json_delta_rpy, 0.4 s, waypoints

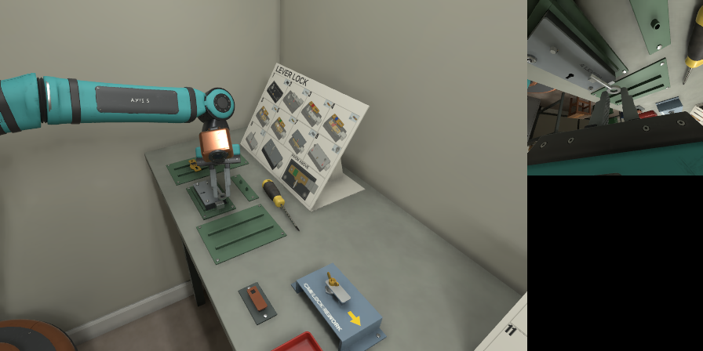R 680 -393 56, -43 -37 -82, 64 -76 1, 21. Camera 190 -865 574, 68 47 -57, 56 -83 -2

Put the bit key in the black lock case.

{"arm": {"position": {"x": 0.7, "y": 0.6, "z": -10.2}, "rotation": {"roll": 0.2, "pitch": 0.0, "yaw": 0.0}, "grip": 0.00}}
